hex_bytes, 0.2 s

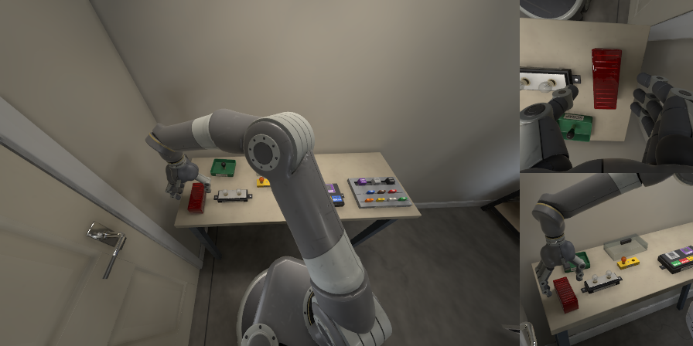R -288 633 403, 0 100 -1, -100 0 -4, 99, tips 0 -62 176, 30 60 178, 0 60 178, -30 60 178. Base. Camera 729, 0 79 62, 100 0 0

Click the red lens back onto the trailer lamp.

7FB80582A8017FE7EF588800800800800800800800800800800800800800800800
